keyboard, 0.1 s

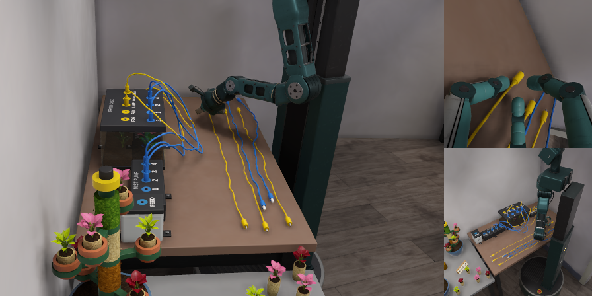R 7 706 1738, -14 53 84, 81 -43 40, 28, tips 0 -22 152, 19 11 152, -19 11 152. Base. Camera 1529, 4 45 89, 100 -8 0

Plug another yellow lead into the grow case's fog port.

> f1 w4
